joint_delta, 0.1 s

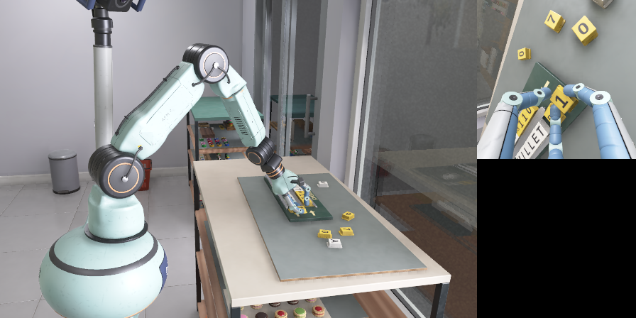R joints -22 36 112 -107 16 -53, 574 169 66, 59 -2 -81, -81 4 -59, 26, tips 0 -18 145, 20 9 146, -21 10 146. Torso joints 320. Base. Camera 102 -1073 658, 19 93 -31, 98 -20 1

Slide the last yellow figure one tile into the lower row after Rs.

R496512494500509514485t500500500i495500499m505500498 B500500500
